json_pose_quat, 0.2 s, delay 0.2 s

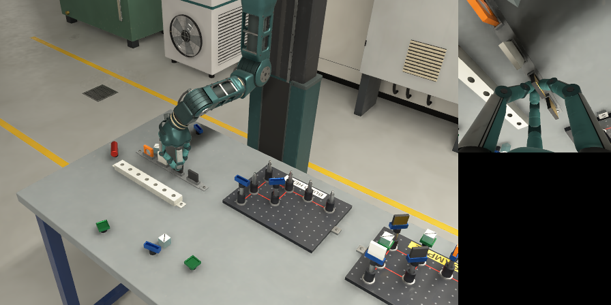R 371 -61 889, 0 0 -100, -49 87 0, 6, tips 0 -8 152, 14 8 152, -8 5 151. Base. Camera 1156 784 1768, -63 -51 -59, -64 77 2
{"arm": {"position": [0.371, -0.061, 0.889], "rotation": [0.001, -0.255, 0.967, -0.002], "gripper": 0.006, "thumb": [0.000, -0.008, 0.152], "index": [0.014, 0.008, 0.152], "middle": [-0.008, 0.005, 0.151]}, "base": [0.000, 0.000, 0.000]}

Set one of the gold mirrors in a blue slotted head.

{"arm": {"position": [0.371, -0.059, 0.903], "gripper": 0.000, "thumb": [0.000, -0.005, 0.151], "index": [0.008, 0.005, 0.150], "middle": [-0.006, 0.003, 0.150]}}
